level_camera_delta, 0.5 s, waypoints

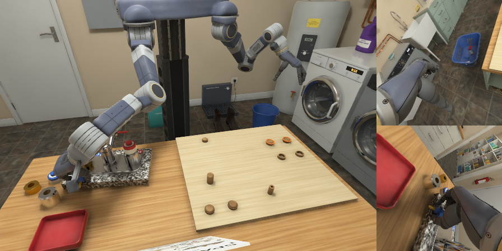R -359 492 449, 0 94 35, -100 0 -1, 19, tips 15 23 124, 16 70 125, 6 44 74, -10 40 66, -21 39 60. L 482 370 952, 0 100 0, -89 0 47, 96, tips 15 12 123, 21 -106 124, 4 -106 125, -13 -107 122, -28 -104 102. Base. Camera 539, -1 55 84, 100 2 0

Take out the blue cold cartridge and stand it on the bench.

R500501499500500500494t500504500i500496500m500500500l500500500 L500500500 B500500500
